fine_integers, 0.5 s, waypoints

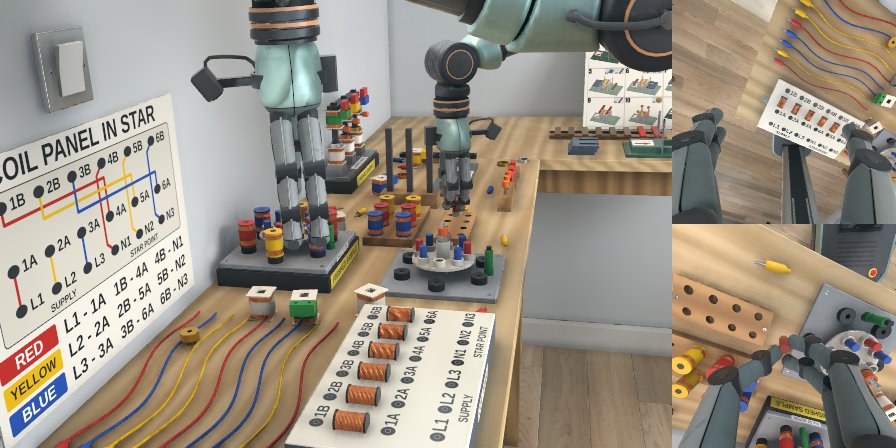R 301 -419 892, 0 1 -100, -2 100 1, 1, tips 0 -10 145, 12 12 147, -12 5 145. L 599 128 1081, 0 0 -100, 0 -100 0, 126, tips 0 75 145, 12 -74 147, -12 -74 147. Base. Camera 639 792 1288, -10 -94 -32, -99 13 -5
30077,-41902,89241,319,-31382,-204,126,0,-1017,14482,1152,1185,14695,-1152,454,14452,59869,12796,108114,-31401,-24,40,12610,0,7514,14544,1152,-7408,14653,-1151,-7408,14653,0,0,0

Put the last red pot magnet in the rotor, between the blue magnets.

34729,-32340,93652,528,-31442,-42,0,0,-601,14301,1152,398,14395,-1151,421,14436,59876,12819,108115,-31409,-25,38,12610,0,7516,14543,1152,-7410,14652,-1151,-7410,14652,86,4,0
